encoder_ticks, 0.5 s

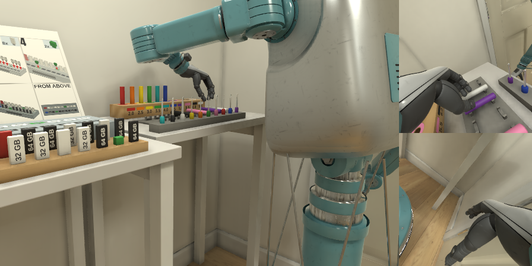R joints -31 9 0 78 -26 4 35, 151 -290 422, 1 0 -100, 100 1 1, 96, tips 15 -12 123, 21 106 124, 4 106 125. L joints 88 35 -78 83 119 -63 -35, 516 65 869, -31 -21 -93, -22 97 -14, 20, tips 15 -30 124, 24 -64 125, 6 -64 126. Torso joints 200. Base. Camera -417 802 962, 78 -59 -19, -60 -80 2
1695,2155,2051,2932,1756,2098,2441,96,15,-12,123,21,106,124,4,106,125,3044,2448,1155,2993,3405,1330,1645,20,15,-30,124,24,-64,125,6,-64,126,200,0,0,2048

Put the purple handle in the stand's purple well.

1695,2155,2051,2932,1756,2098,2441,96,15,-12,123,21,106,124,4,106,125,3000,2408,1178,2888,3482,1258,1591,20,15,-29,124,24,-64,125,6,-64,126,200,0,0,2048
